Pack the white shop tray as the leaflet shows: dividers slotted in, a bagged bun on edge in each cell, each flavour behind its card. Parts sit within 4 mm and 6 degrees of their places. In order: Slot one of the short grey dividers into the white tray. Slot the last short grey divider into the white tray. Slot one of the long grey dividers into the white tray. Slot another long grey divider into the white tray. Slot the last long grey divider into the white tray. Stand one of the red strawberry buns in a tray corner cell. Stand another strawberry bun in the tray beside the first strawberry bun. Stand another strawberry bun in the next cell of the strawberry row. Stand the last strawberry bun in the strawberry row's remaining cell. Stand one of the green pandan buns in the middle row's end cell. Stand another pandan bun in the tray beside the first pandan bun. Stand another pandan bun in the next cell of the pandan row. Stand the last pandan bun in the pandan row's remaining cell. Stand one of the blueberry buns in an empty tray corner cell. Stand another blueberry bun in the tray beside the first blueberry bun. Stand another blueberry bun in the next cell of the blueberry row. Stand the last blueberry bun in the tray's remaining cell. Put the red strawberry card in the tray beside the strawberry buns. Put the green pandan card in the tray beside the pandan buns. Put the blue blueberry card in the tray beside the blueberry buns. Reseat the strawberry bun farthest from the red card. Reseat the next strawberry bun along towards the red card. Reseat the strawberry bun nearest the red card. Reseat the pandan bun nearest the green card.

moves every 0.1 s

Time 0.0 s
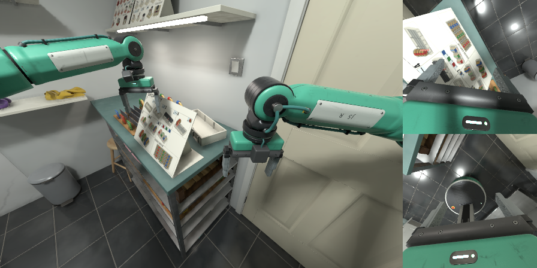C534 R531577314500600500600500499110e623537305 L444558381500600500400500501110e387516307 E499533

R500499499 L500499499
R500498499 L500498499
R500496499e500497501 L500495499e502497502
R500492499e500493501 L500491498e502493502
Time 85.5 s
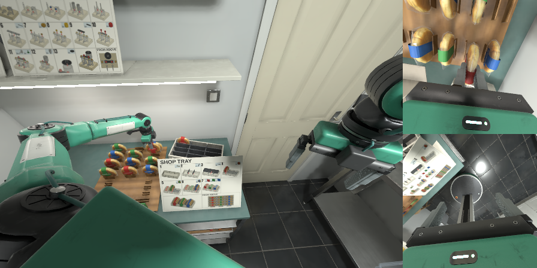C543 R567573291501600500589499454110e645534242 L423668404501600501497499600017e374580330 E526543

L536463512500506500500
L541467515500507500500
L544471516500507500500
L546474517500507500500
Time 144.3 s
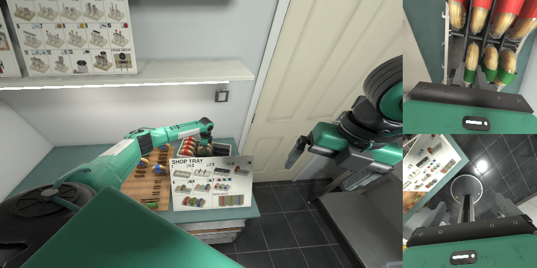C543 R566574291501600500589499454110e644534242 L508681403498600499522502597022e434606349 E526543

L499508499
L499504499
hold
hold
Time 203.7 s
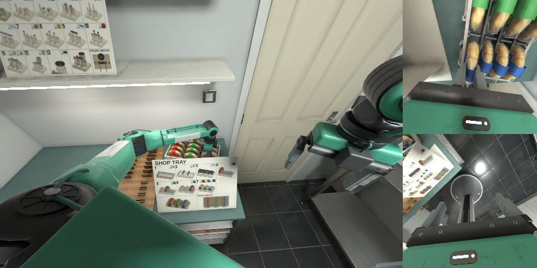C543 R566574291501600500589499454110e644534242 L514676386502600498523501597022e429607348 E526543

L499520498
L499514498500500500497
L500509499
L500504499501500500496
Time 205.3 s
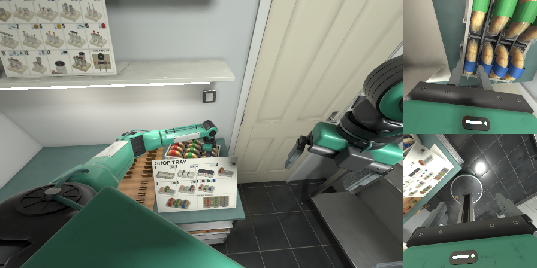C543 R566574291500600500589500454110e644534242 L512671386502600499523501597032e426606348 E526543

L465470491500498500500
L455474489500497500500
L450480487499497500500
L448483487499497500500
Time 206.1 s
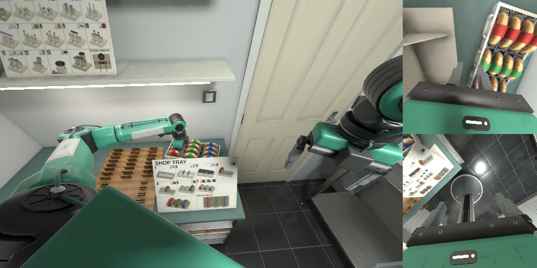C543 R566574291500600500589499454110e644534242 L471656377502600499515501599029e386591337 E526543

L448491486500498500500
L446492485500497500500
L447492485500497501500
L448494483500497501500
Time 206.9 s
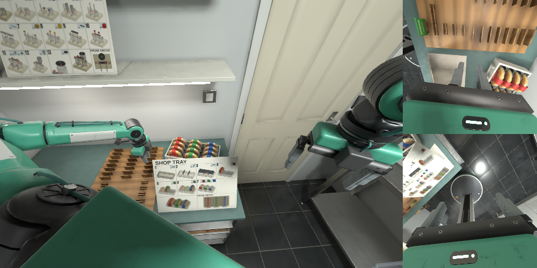C543 R566574292501600500589499454110e645534242 L426652362501600500506500600026e357560310 E526543

L461506461500498500500
L464508458500497500500e491465472
L466509457500497500500
L468511457500497500500
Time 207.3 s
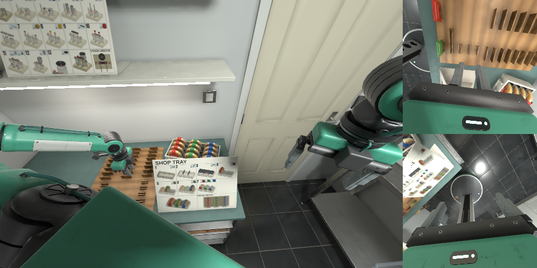C543 R567574292501600500589499454110e645534242 L409656345501600501502499600026e353543298 E526543

L467513456499497501500
L468514458500497501500
L468517459500497500500
L470521461500498500500e500492493
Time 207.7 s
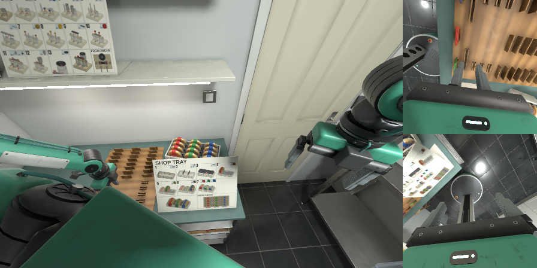C543 R567574292501600500589499454110e645534242 L394663328500600500498500600026e353532292 E526543

L474524465500498500500
L483524476
L491520487
L497511494
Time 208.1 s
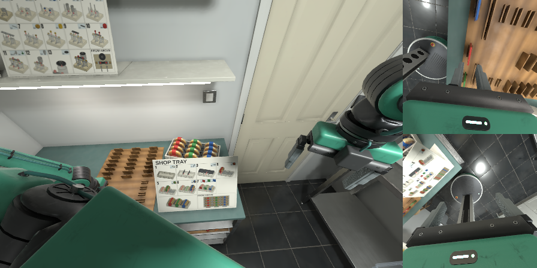C543 R567574292501600500589499454110e645534243 L386674318501600500496500600026e353535293 E526543

L500503498
hold
hold
hold
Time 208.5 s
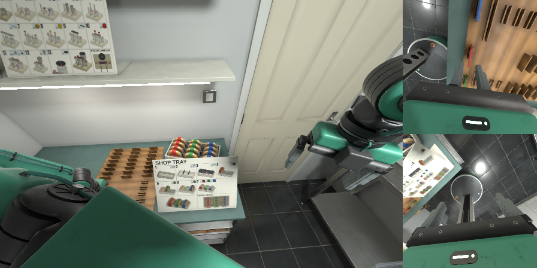C543 R567574292501600500589499454110e645534242 L386675317501600500496500600026e352536293 E526543

hold
L500509499500499500496
L500519499500499501490
L500524499
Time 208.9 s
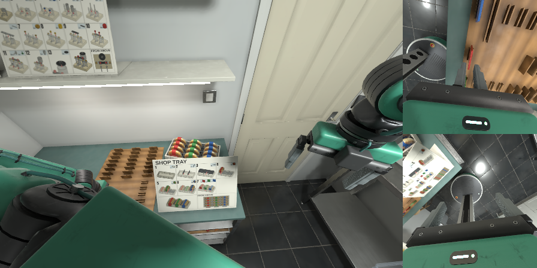C543 R567574292501600500589499454110e645534243 L386678317500600500495500600016e352539296 E526543

L500525499501500500497
L500522499
L500517498
L500508498
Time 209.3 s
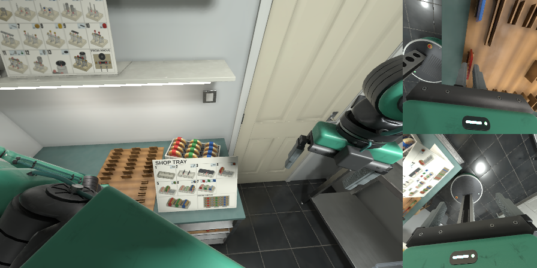C543 R567574292501600500589499454110e645534242 L386689317500600501495499600013e353548300 E526543

L501502498
hold
L500499499500500500487
hold
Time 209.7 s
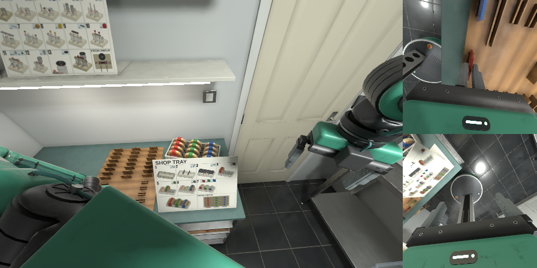C543 R567574292501600500589499454110e645534242 L386690318500600501495499600004e353549301 E526543

hold
hold
L501497498
L501488498
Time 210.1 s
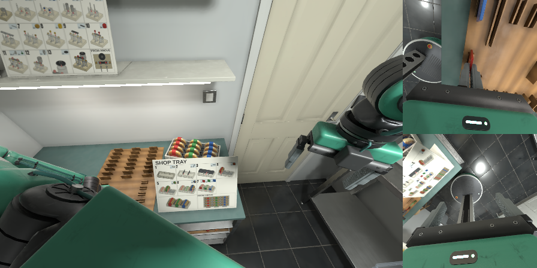C543 R567574292501600500589499454110e645534242 L386689317500600501495499600004e353548300 E526543

L501478500
L505472505
L510470513500501500500e499482489
L517471525500503500500e499491492
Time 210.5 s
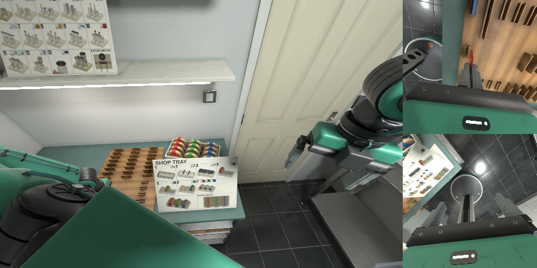C543 R567574292501600500589499454110e645534242 L388677322500600501496499600004e352540296 E526543

L523474535500503500500
L525480540500503500500
L527483543500504500500
L527486544500504500500
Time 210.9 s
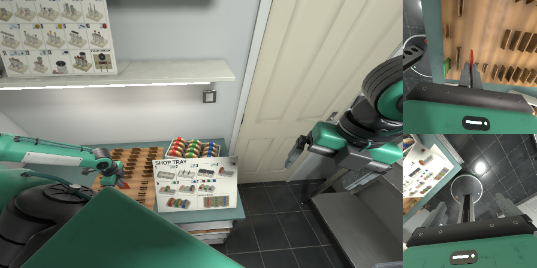C543 R567574292501600500589499454110e645534242 L400668340500600500502500600004e352543298 E526543

L527488543500504500500
L528489543501504500500
L530491543501504500500
L531492542500504500500
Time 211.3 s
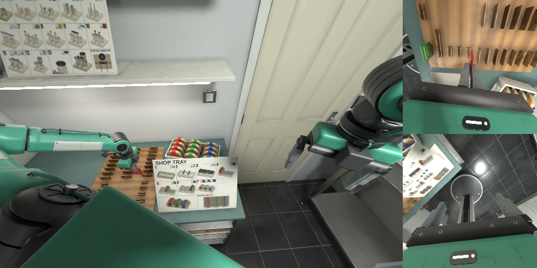C543 R567574292501600500589499454110e645534242 L413664359500600500508500600004e355554306 E526543

L533492541500504500500
L535493538501504500500
L538494536501504500500
L540496533500504500500
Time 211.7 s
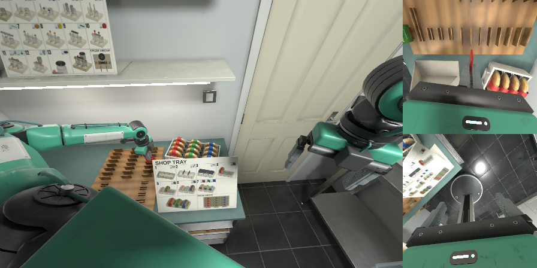C543 R567574292501600500589499454110e645534242 L429662375501600500514500599004e362569317 E526543

L543497531500504500500e529531533
L544501529501504501500
L544504528501504501500
L538512522501503500500
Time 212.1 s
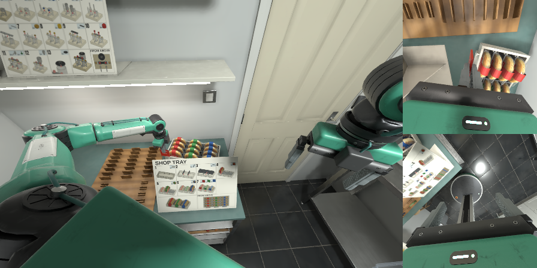C543 R566574292501600500589499454110e644534242 L448663388500600500520500598004e375582330 E526543

L530517517501503500500
L518519510
L508518504
L503511500
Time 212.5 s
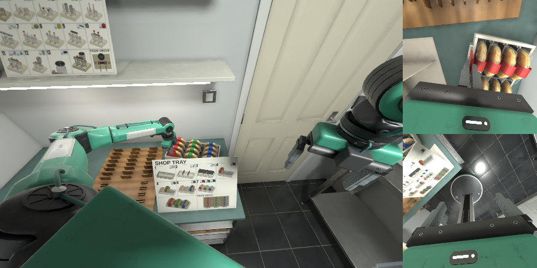C543 R566574291501600500589499454110e644534242 L455672392500600500522500598004e384590335 E526543

hold
hold
hold
hold
L500504498
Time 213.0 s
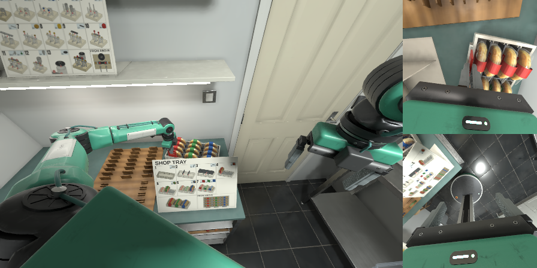C543 R566574291501600500589499454110e644534242 L455672392500600500522500598004e384590336 E526543

L500509497500500499500
L500509498
L500506499
L501504501
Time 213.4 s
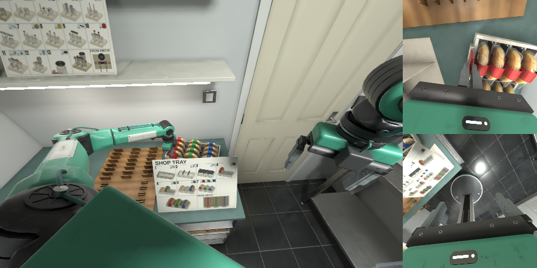C543 R566574291501600500589499454110e644534242 L455676392501600500522500598004e385592335 E526543

L501503503
L501503502
L501504500
L501508499
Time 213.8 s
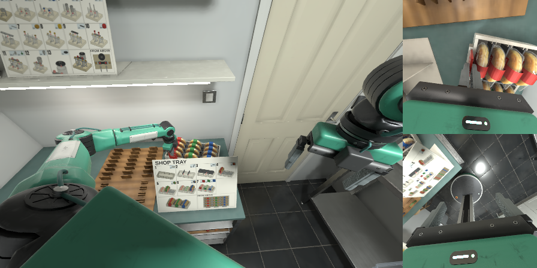C543 R566574292501600500589499454110e644534242 L455679393500600500522500598004e386593336 E526543

L500511499
L500513499500500500500
L500512498
L500510498
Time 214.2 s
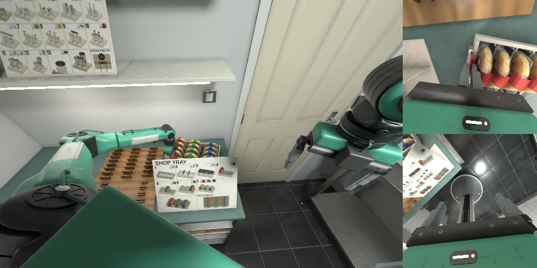C543 R566574292501600500589499454110e644534242 L455685393501600500522500598004e388596336 E526543

L500507498
L500503498
hold
hold
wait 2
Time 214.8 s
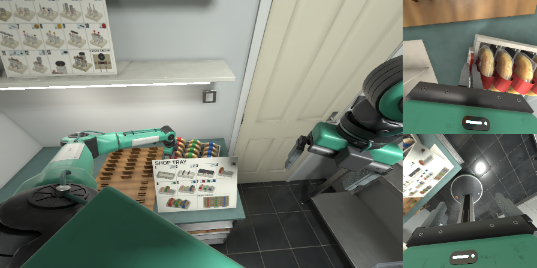C543 R566574291501600500589499454110e644534242 L455686392501600500522500598004e388596336 E526543

L501499498
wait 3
L501499499500500500510
L501499499500500500507
hold
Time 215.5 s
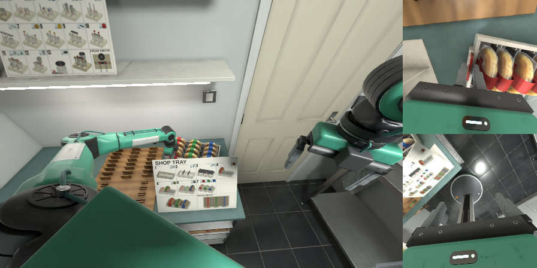C543 R566574291501600500589499454110e644534242 L455686392500600500522500598011e388597336 E526543

hold
L500493498
L500482498e497491502
L496473496e491485500
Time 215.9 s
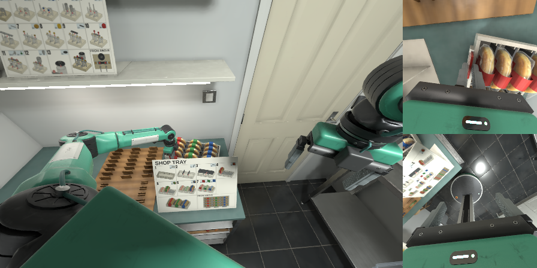C543 R566574291501600500589499454110e644534242 L455683392500600500522500598011e387595336 E526543

L490468492500499500500
L481469486500498500500
L471471480500497500500
L463476474500496500500
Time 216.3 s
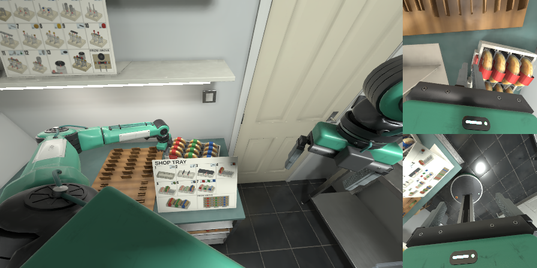C543 R566574291501600500589499454110e644534242 L447670387500600500519500598011e377585331 E526543

L460481472500496500500
L460486470500496500505
L462489467500495500500
L466491462500495500504
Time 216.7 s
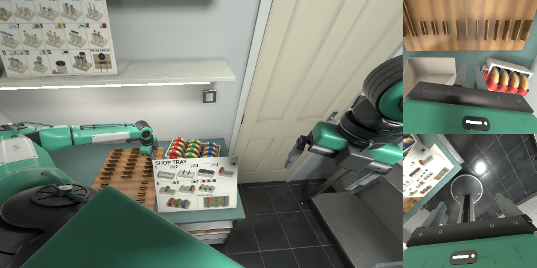C543 R566574292501600500589499454110e645534242 L429664375500600501513499599016e363572319 E526543

L472493456499496500500
L480496452499496500505
L487499450500496500500
L493501449500496500500
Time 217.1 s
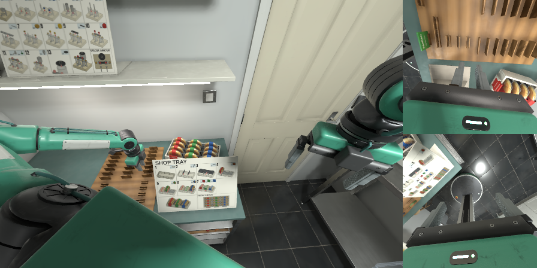C543 R567574292501600500589499454110e645534242 L419663355500600501506499600025e356557308 E526543

L496502448500495500500
L497504447500495500500
L496507448500496500500e496487488
L496511451499496500500
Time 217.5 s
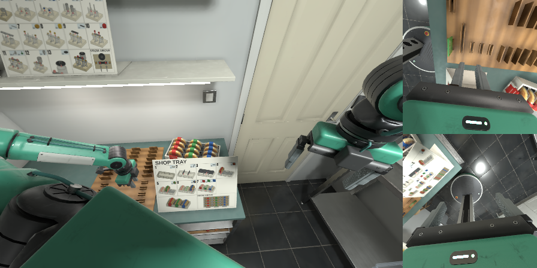C543 R567574292501600500589499454110e644534242 L417665333500600501499499600025e353548302 E526543

L497515456500497500500
L498518466500498500500
L500519480
L500514491499499500500
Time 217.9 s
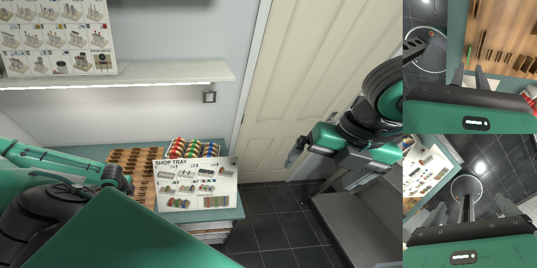C543 R567574292501600500589499454110e645534243 L415672320501600501496499600025e354550303 E526543

hold
hold
hold
L500509499501500500497
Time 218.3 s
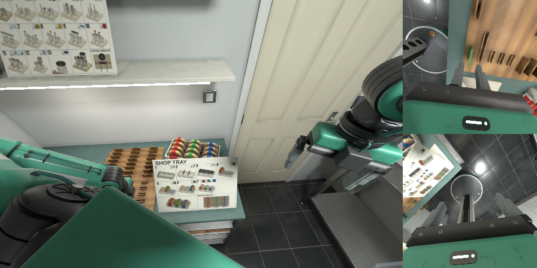C543 R567574292501600500589499454110e645534242 L415675318500600500495500600025e354551303 E526543

L500520499
L500525499501500501495
L500525500501500501491
L501522499
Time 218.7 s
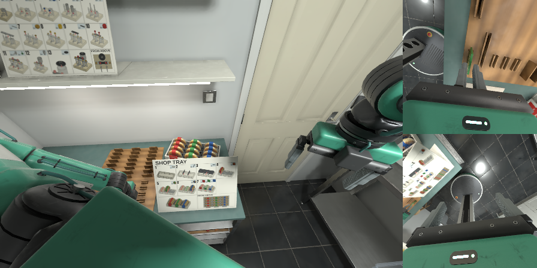C543 R567574292501600500589499454110e645534242 L415685319500600501495499600013e355559307 E526543

L501517498500500500500
L500508498
hold
L500499499
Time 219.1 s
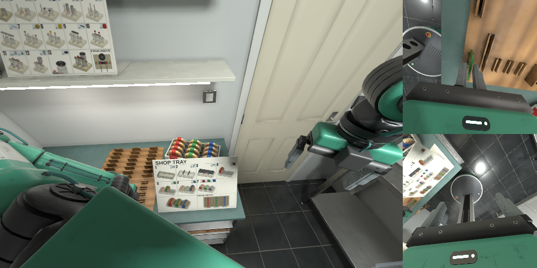C543 R567574292501600500589499454110e645534242 L415690319500600501495499600013e356563309 E526543

L501499499500500500487
hold
hold
hold
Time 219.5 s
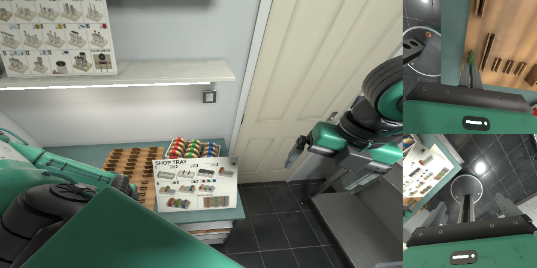C543 R567574292501600500589499454110e645534242 L415690319500600501495499600004e356563309 E526543

L500494498
L500484498
L501474503
L503466509500501500500
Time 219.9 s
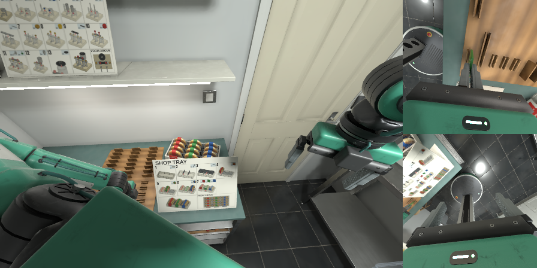C543 R567574292501600500589499454110e645534242 L415682320500600501495499600004e355558307 E526543

L505463519
L506464529500502500500
L508467536500503500500
L509470540500503500500
